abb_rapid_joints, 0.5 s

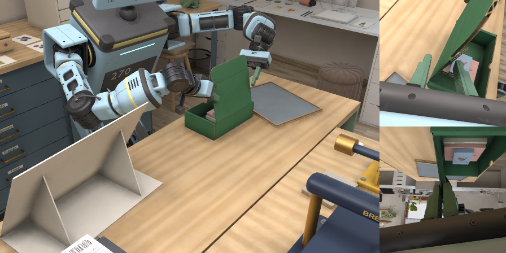R joints 105 26 -57 81 -76 72 -53, 592 -14 153, 4 80 -60, -97 -13 -23, 5. L joints 127 56 -91 98 124 -49 -43, 581 171 149, 28 -75 -60, -95 -29 -8, 38. Torso joints 385. Base. Camera 1446 -962 808, -61 60 -52, 70 72 0
T_ROB_R: MoveAbsJ [105.2,25.6,-56.7,81.5,-75.9,71.6,-53.4], vmax, fine, tool0;
T_ROB_R: g_MoveTo 4.6;
T_ROB_L: MoveAbsJ [126.7,56.0,-91.0,98.3,124.1,-48.9,-42.9], vmax, fine, tool0;
T_ROB_L: g_MoveTo 38.4;
Set_torso [384.8];
Set_base [0.0,0.0,0.0];

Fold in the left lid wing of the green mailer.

T_ROB_R: MoveAbsJ [105.2,25.5,-56.8,81.7,-75.9,71.7,-53.4], vmax, fine, tool0;
T_ROB_R: g_MoveTo 1.4;
T_ROB_L: MoveAbsJ [131.6,59.9,-92.4,103.6,116.1,-48.8,-37.7], vmax, fine, tool0;
T_ROB_L: g_MoveTo 42.6;
